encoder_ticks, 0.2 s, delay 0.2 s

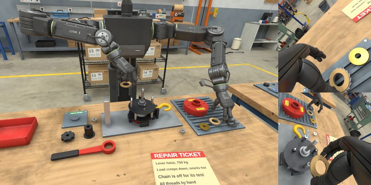R joints 107 48 -106 125 78 -49 33, 450 -70 201, 0 -1 -100, 64 76 -1, 45, tips 13 6 105, 20 63 105, 6 64 105, -8 35 47, -18 35 43. L joints 95 62 -119 95 57 -37 54, 578 341 65, 1 0 -100, -100 0 -1, 76, tips 13 5 104, 20 -84 105, 6 -84 105, -9 -33 56, -18 -33 50. Torso joints 705. Base. Camera 1068 -187 508, -84 24 -49, 25 97 4
3261,2599,843,3466,2935,1495,2420,45,13,6,105,20,63,105,6,64,105,-8,35,47,-18,35,43,3126,2752,694,3124,2702,1629,2663,76,13,5,104,20,-84,105,6,-84,105,-9,-33,56,-18,-33,50,705,0,0,2048

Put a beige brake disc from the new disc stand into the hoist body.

3222,2439,858,3386,2864,1494,2535,30,14,19,104,19,55,104,5,57,104,-8,36,47,-18,35,43,3127,2753,694,3125,2703,1629,2662,76,13,5,104,20,-84,105,6,-84,105,-9,-33,56,-18,-33,49,705,0,0,2048
